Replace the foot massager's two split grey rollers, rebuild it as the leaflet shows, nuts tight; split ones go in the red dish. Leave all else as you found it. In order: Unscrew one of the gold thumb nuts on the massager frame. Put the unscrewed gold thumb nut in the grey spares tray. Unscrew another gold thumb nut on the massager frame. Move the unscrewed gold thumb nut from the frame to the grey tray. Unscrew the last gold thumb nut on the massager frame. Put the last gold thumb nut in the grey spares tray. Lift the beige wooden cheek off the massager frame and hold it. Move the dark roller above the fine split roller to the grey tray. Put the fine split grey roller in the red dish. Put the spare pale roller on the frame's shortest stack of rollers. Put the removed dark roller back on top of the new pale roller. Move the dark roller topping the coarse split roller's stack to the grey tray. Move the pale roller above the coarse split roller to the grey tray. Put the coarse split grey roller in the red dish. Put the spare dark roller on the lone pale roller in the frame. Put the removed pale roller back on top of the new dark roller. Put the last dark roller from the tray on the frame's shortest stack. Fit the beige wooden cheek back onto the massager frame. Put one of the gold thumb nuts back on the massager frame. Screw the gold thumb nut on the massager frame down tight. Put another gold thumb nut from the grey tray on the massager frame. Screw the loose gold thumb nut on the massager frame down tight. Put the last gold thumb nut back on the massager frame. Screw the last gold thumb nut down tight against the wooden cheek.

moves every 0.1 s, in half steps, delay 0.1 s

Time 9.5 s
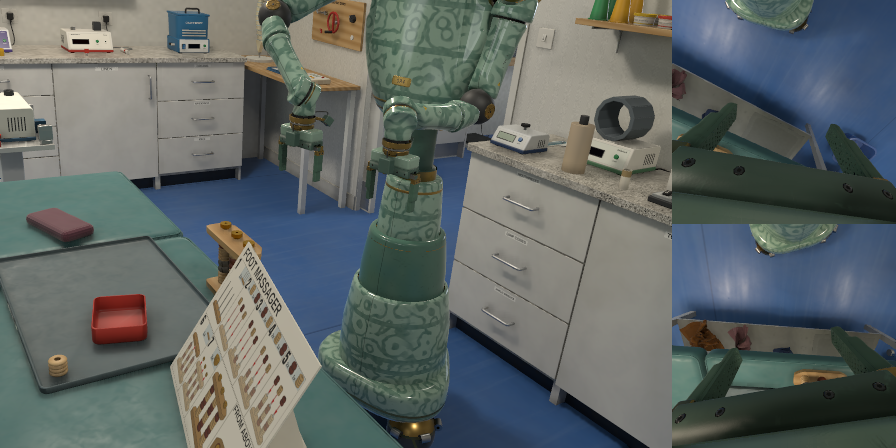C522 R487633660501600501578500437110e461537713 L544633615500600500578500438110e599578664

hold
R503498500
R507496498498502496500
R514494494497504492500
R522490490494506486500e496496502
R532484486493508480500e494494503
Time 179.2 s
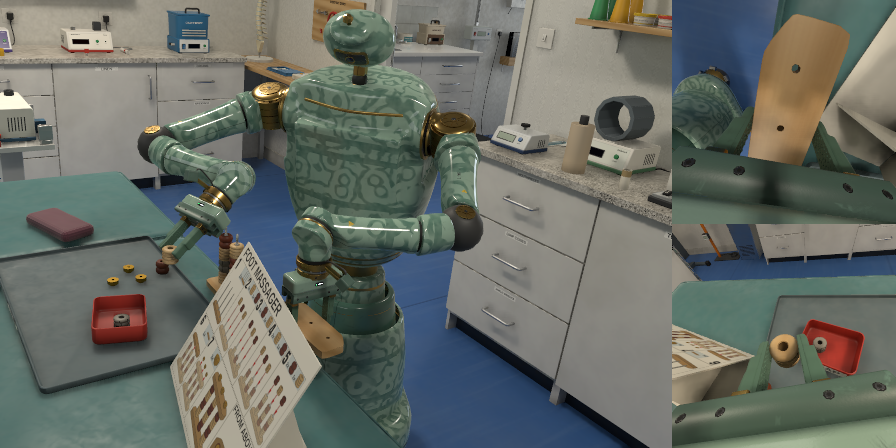C522 R427644546449557436422500562032e401611629 L501671527500600500416500445068e572616543

R530498446500492500500 L535498464497492500500 B486494483
R533498446500492500500 L536498463499492501500 B486494482
R533498443500492500500 L536498460500492500500 B485494481
R532498440500492500500 L539498460500492500500 B485494481
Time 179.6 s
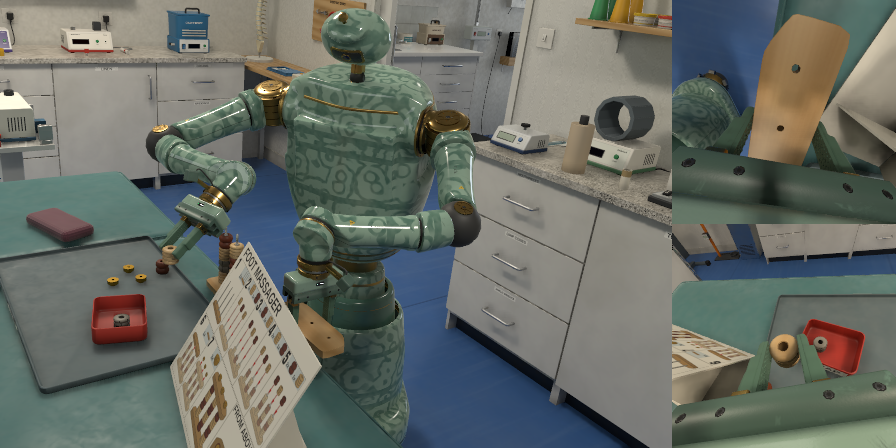C522 R428644546449558436422499562032e405611634 L501672527500600500417500445068e571615547

R534498442497490500500e529490456 L538496461500492500500 B485493481
R534498442497490500500 L538498461500492500500 B485493481
R530498446500492500500 L534498463499492499500 B486494482
R530498446500492500500 L535498464499494499500 B487494483
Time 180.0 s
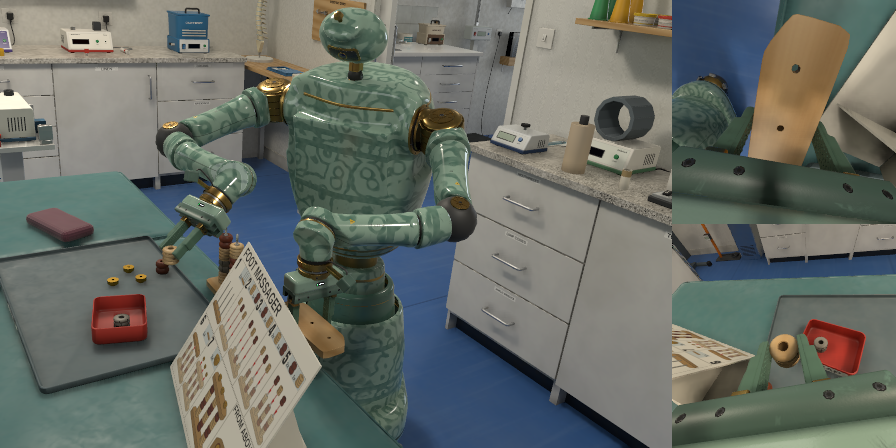C522 R428644546449557436421499562032e410609638 L501671527500600500417500444068e570614551

R529498450500492500500 L532498467500494500500 B488495484
R525498455500494500500 L530498470500494500500 B488495485
R524498459499494499500 L527498473500494500500 B489495487
R521498465 L523498478 B491496489
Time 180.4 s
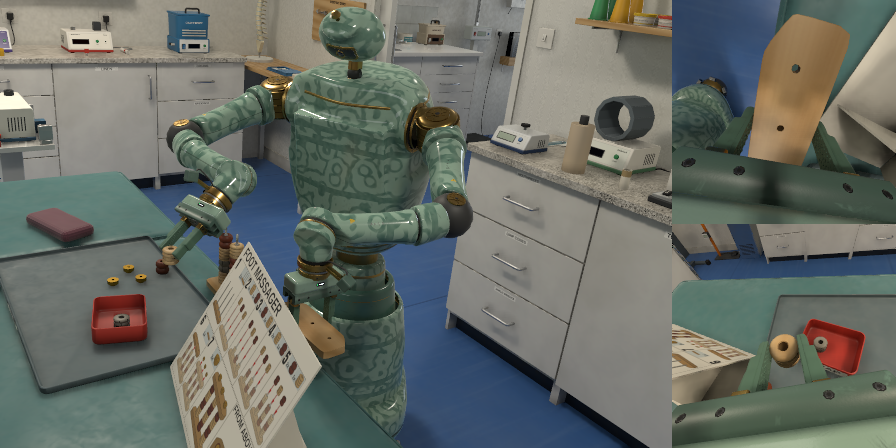C522 R428644546449557436421500562032e416608642 L502671527500600500417500444068e569614555

R517498472500496500500 L517498481500496500500 B493497490
R513498477500496500500 L515498484 B494497492
R509498484 L511498488 B495498495
R507498493 L507496495499498501500 B497499497
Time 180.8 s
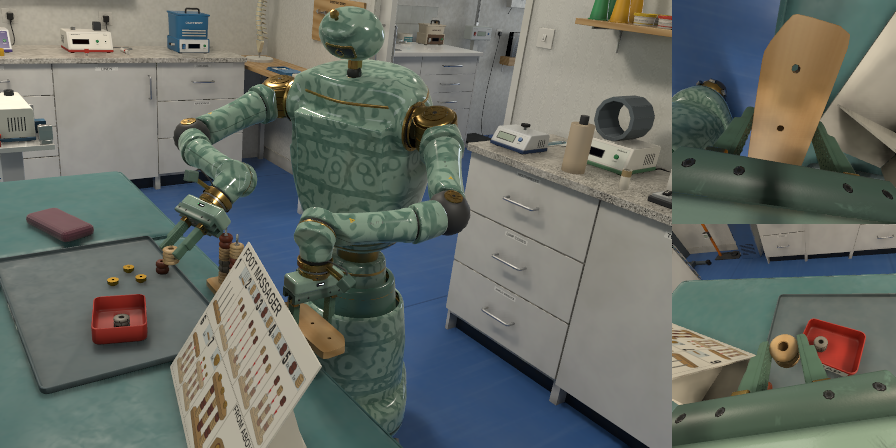C522 R428644546449557436421500562032e419608644 L501671527500600500416500445068e568613557

L504498498
hold
hold
hold
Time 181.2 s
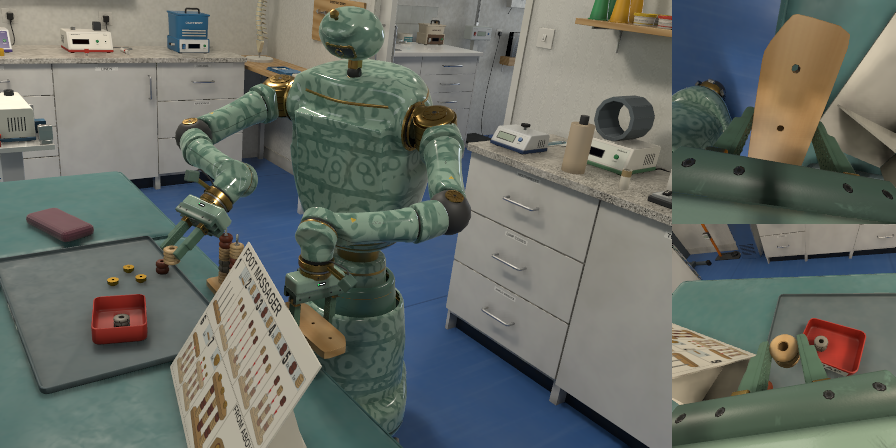C522 R428644546449557436421500562032e419608644 L502671527499600500417499445068e568614557

hold
hold
R515490513
R534482528
R555486547499500501500
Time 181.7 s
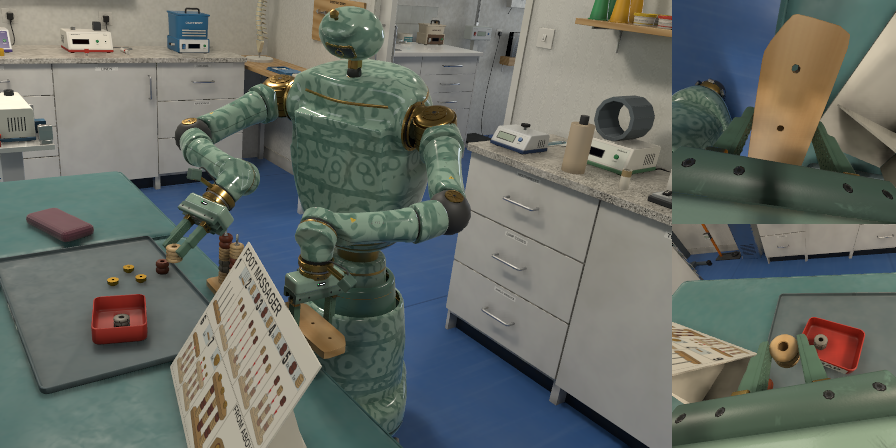C522 R432642549450557435421500562032e419608645 L502671527499600500417499445068e568614557

R572494560497500503500
R584496571497500503500
R590494576497502503500
R590492576e531540493
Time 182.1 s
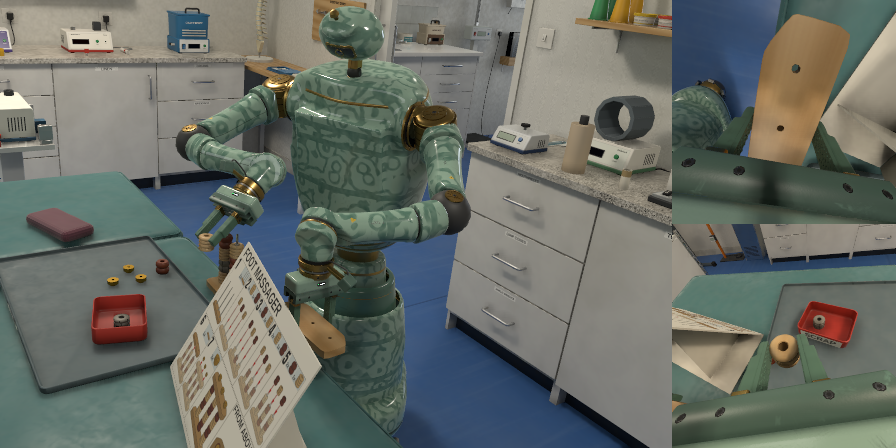C522 R448641564449555434421500561032e420615646 L502671527499600500417499445068e568614557

R587490571
R569496558504500498500
R549506542506500497500
R525506520
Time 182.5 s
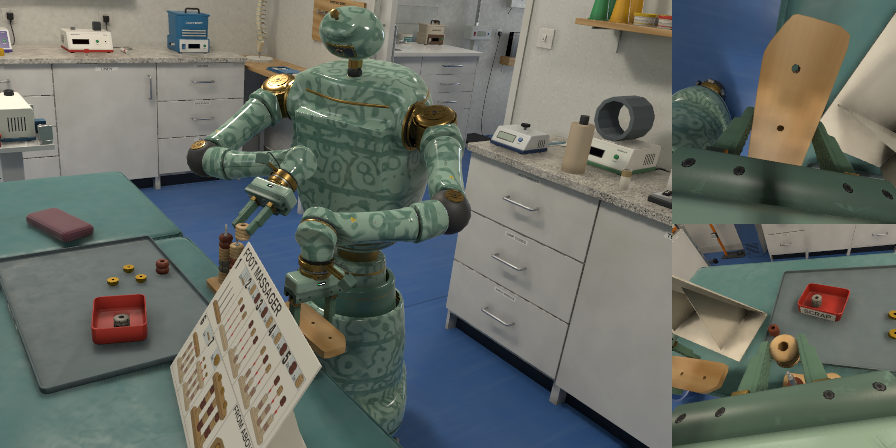C522 R463640577449557435421500562032e428624645 L502671527499600500417499445068e568613557

R510502507
hold
hold
R500512503500502500500
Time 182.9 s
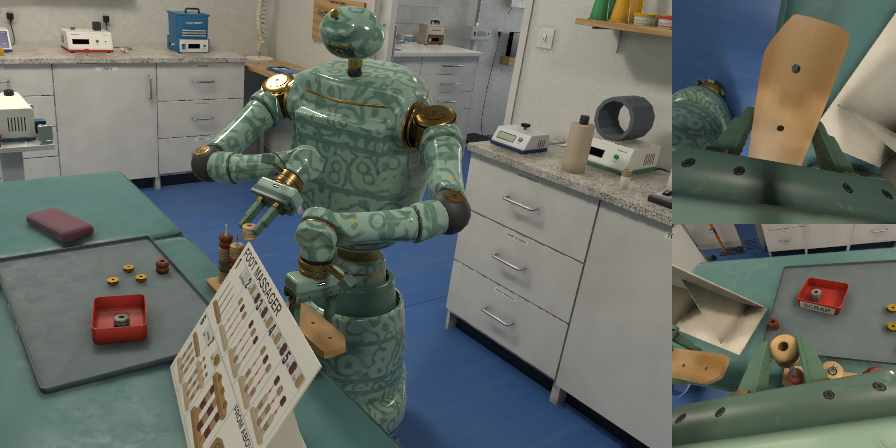C522 R464641577449557435421500562032e429625645 L502671527499600500417499445068e568613557

R503526503
R501532501
R501534501
R501532501
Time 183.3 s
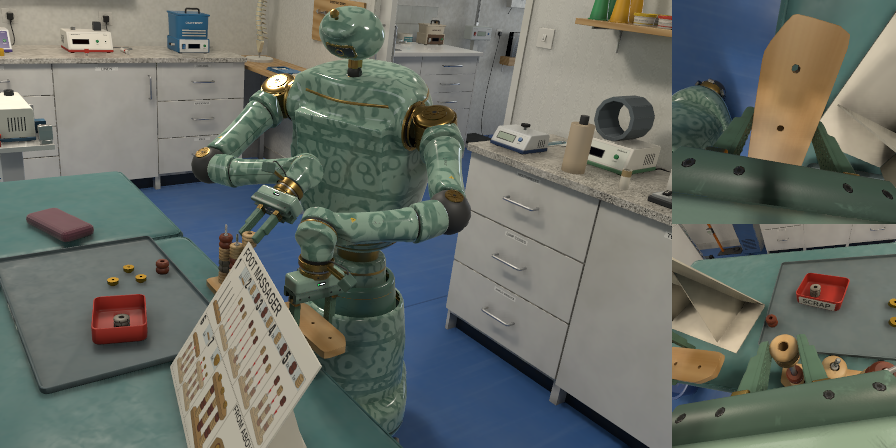C522 R464647577448557436422500563032e429627646 L502671527499600500417499445068e568613557

R501532501
R500538503
R500544503
R500554500
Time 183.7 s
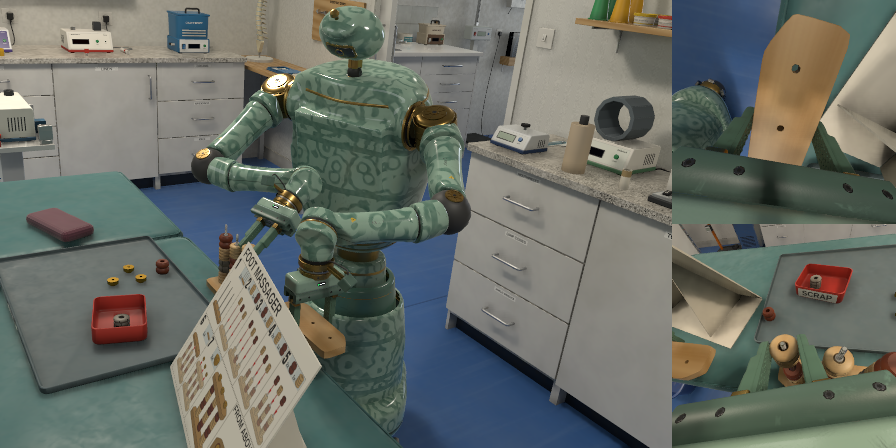C522 R464656577448557436422500563032e429628647 L502671527499600500417499445068e568613557

R501560501
R500548503
R500532503501500499518
R501516501
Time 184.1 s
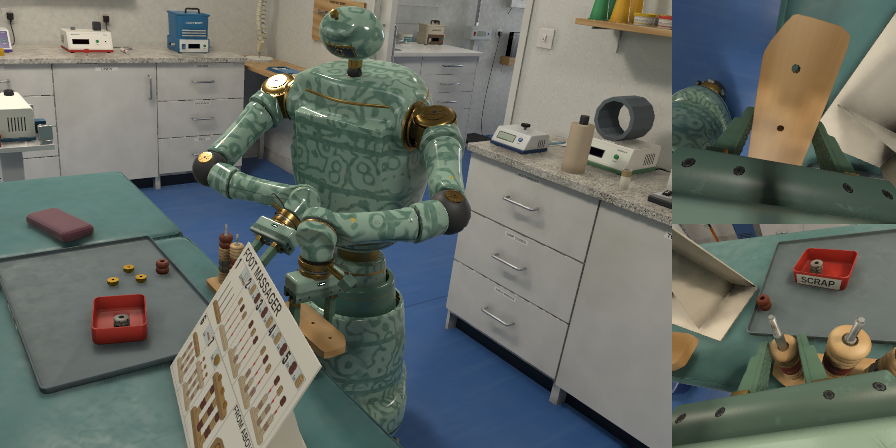C522 R464666578449557436422500563041e429630648 L502671527499600500417499445068e568613557

hold
hold
hold
R499498501
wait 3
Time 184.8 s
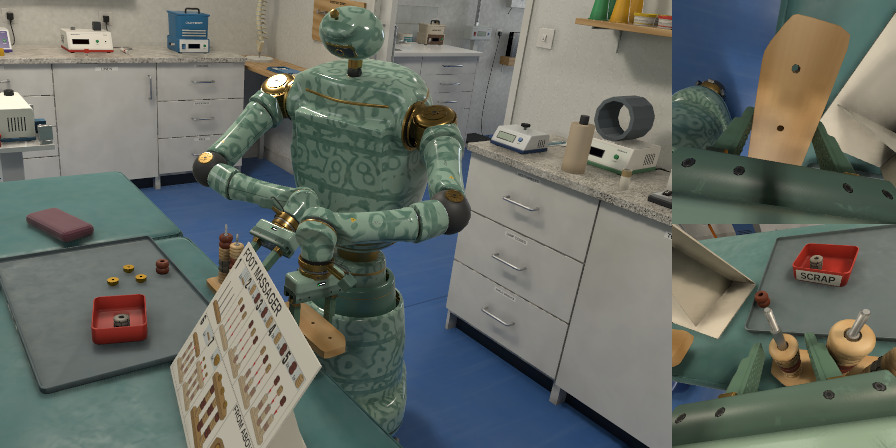C522 R464667578449558436422500563050e429630648 L502671527499600500417499445068e568613557

R511484512
R520470523e504508501
R527462530
R525460528
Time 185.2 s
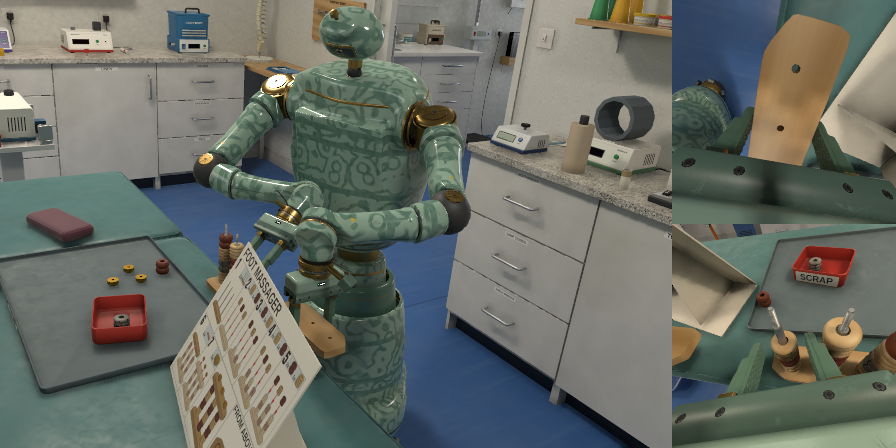C522 R467662582449558436422500563050e430632649 L502671527499600500417499445068e568614557

R518460513501504499500
R507458498504508496500
R494446486508514494500
R481434483510516492500
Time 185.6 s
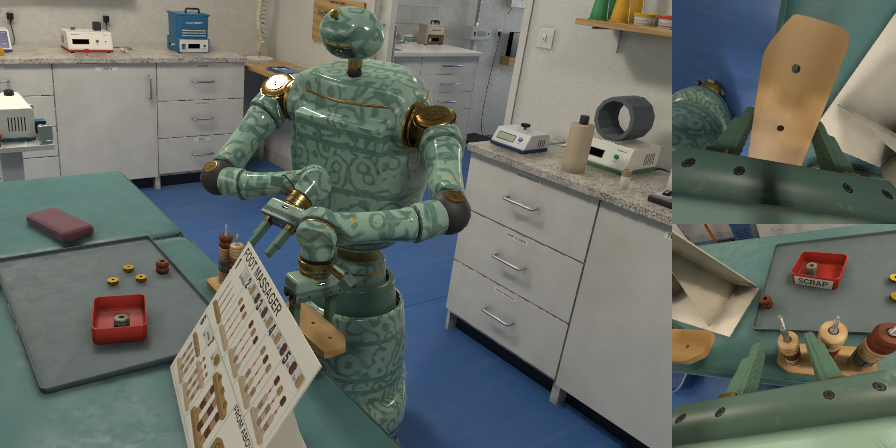C522 R469652582447562441426500567050e437637648 L502671527499600500417499445068e568614557

R468440490508510491500e560550514
R451454504507506493500e565562532
R430474523507504495500e529550542
R417490535504498498500e478528548
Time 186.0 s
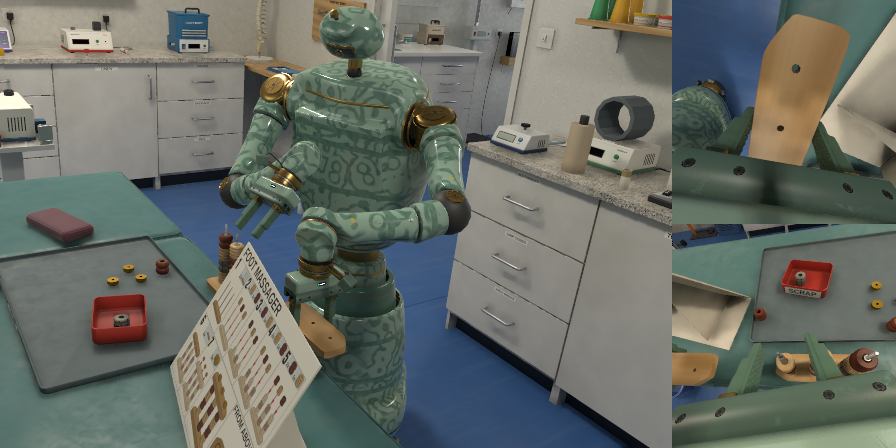C522 R458642582449569448429500571050e447647654 L502671527499600500417499445068e568613557

R407506546500494500500e417508565
R401522553499490501500e374484585
R404534558497488503500
R408544560496488504500
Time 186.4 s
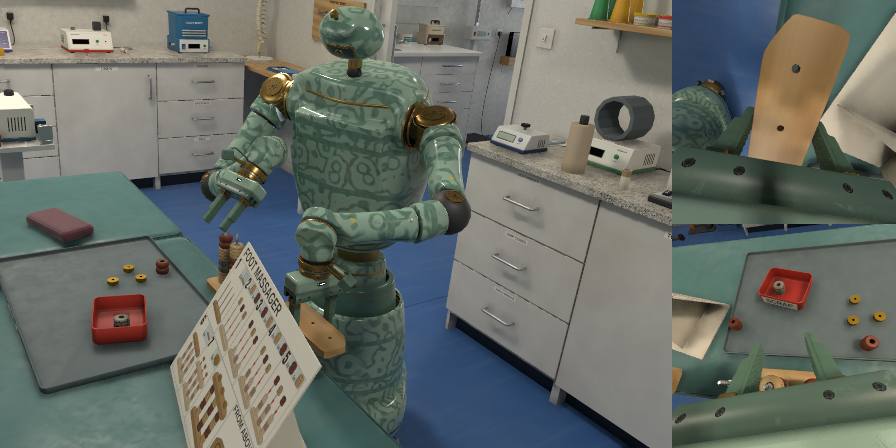C522 R438646592452568444424500566050e424645672 L502671527499600500417499445068e568614557

R414552559496488504500
R418558561494488503500
R424564560493490505500
R429570560493490505500
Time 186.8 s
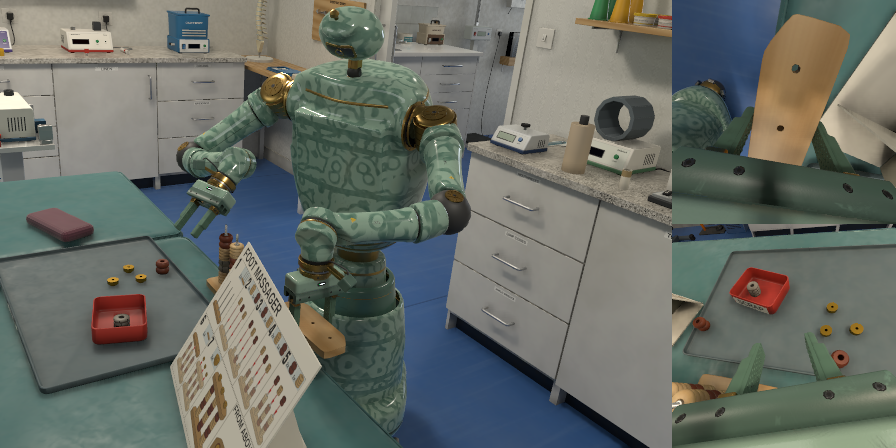C522 R419659605454563438419500559050e406634700 L502671527499600500417499445068e568614557

R435574557493492505500
R443576554492496506500
R460564542493500505500
R477548528494502503500
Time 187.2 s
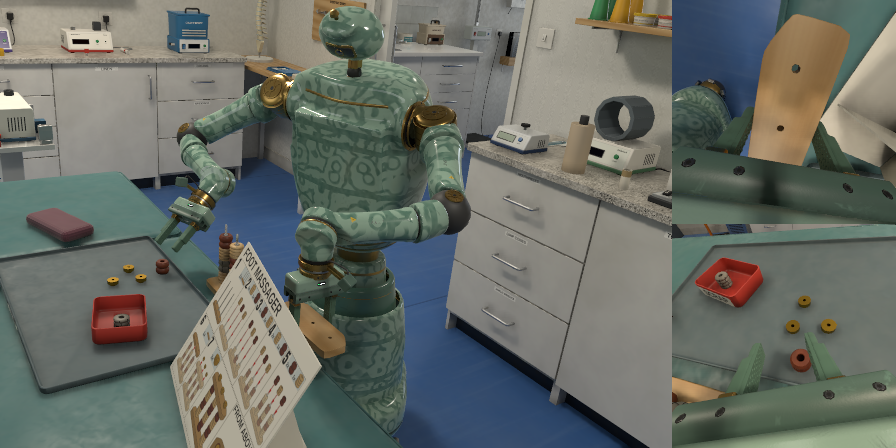C522 R407675615454558433418500557050e404627717 L502671527499600500417499445068e568614557

R491524513
hold
hold
R500500500
R500502500
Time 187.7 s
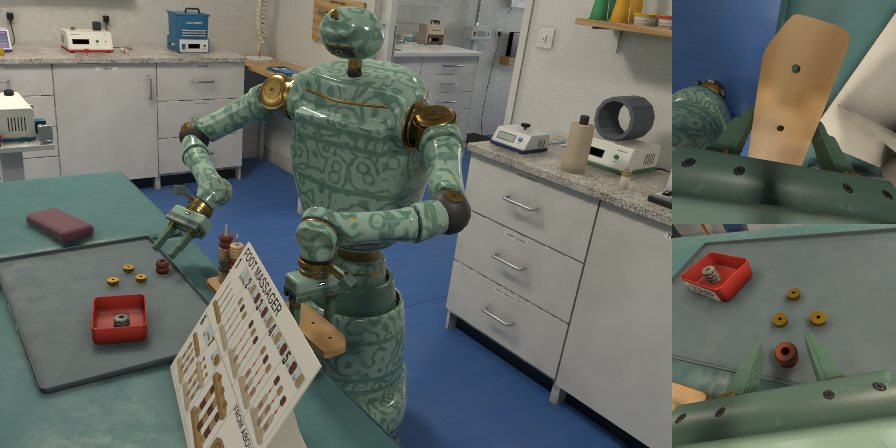C522 R406678617453557433418500557050e404628719 L502671527499600500417499445068e568614557

R498514493
R497528489
R498532490
R500530497
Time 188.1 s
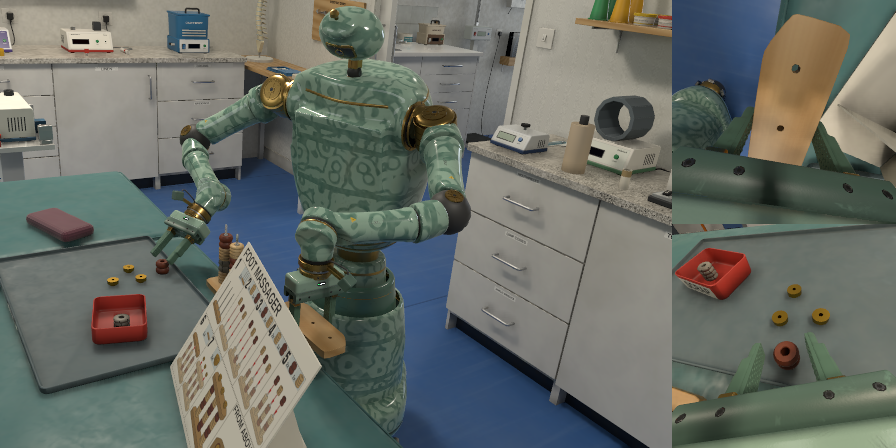C522 R405683615453557433418500557050e406630717 L502671527499600500417499445068e568614557

R501518501
hold
hold
R501498501501500499477
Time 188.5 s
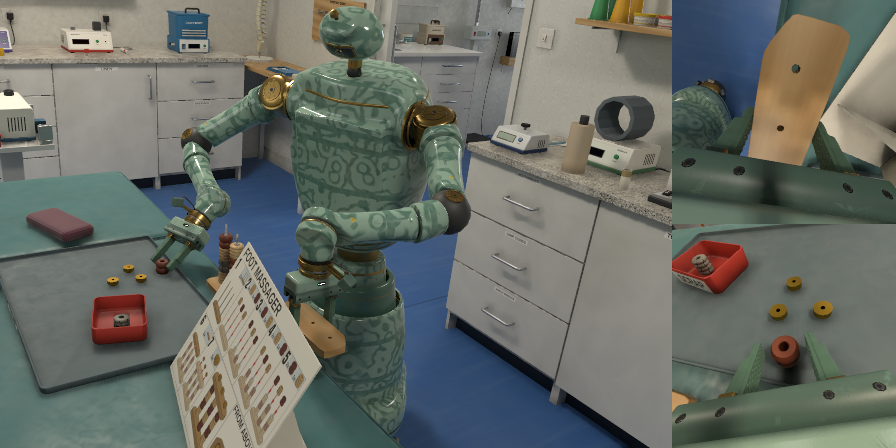C522 R405685615453557433418500557050e406631717 L502671527499600500417499445068e568614557

hold
R500498500
hold
R500498500499500501494
hold
